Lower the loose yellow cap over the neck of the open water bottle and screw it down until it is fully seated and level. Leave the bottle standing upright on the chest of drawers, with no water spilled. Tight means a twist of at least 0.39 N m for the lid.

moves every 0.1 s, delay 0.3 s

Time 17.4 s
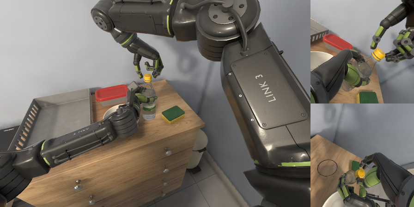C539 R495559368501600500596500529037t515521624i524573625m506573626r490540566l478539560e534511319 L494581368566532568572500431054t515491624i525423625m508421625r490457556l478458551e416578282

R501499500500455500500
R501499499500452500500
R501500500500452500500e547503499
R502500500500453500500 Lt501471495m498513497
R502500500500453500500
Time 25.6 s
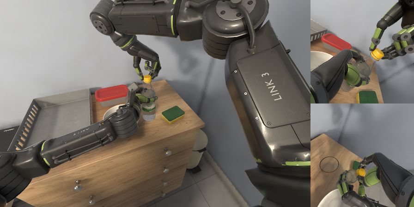C539 R494560366501600500594500534021t515528624i525562625m510567626r490543556l478542550e534510319 L494581367566532567571501429052t515489624i524424626m507421625r490457556l478458551e415578281

Rt491519490i498487495m500488495
Rt489510496m501494499 Lt499476495i499515497m500512497
hold
Rt490511494 Lt497478496
Rt489511494
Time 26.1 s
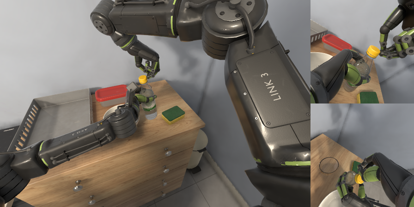C539 R494560366501600500594499533000t532557613i522554622m506547619r490543556l478542550e535510319 L493581367566532567571501430047t519485624i522424626m506423625r490456556l478458551e415578281

Rt489504498i498493498m498498499r500501498l500501499
Rt488496501i498497500m499502501l500501498
Rt487489504i499501502m499505503r500501498 Lt496478496i500514497
Rt488486506i501502503m500504504r499501498l500501498
Rt488483507i502506504m500504504r499501500l500500501
